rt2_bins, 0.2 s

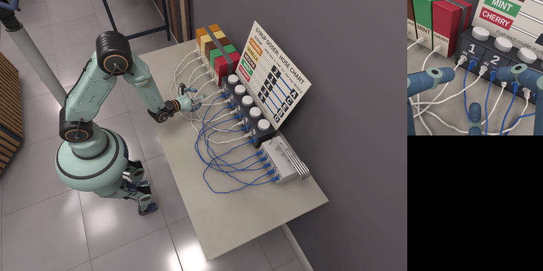R 541 26 168, 91 26 -32, 20 -96 -21, 60, tips 0 -38 140, 33 19 140, -33 19 140. Base. Camera 259 -666 1086, 20 45 -87, 92 -40 -1

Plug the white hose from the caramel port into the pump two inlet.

0 128 127 128 128 128 128 149 128 129 127 126 126 125 130 126 125 128 128 128
